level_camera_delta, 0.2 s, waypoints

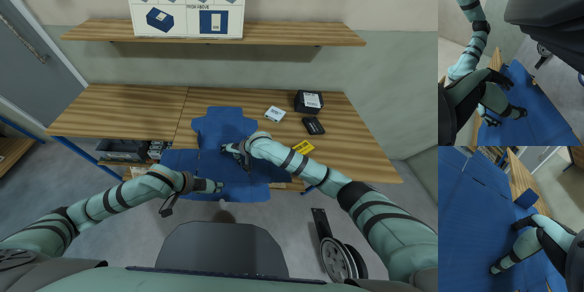R 49 571 326, -2 100 2, -80 -3 60, 81, tips 13 -11 103, 18 89 104, 5 89 104. L -36 510 165, 9 96 26, -100 10 -1, 53, tips 12 -6 105, 18 -72 106, 4 -72 105. Base. Head 3 49. Camera 1364, -1 83 56, 100 1 0

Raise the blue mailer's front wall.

R502508501498501498500t500501501i500500500m497501501 L519522463509501507501t500500500 B500500500
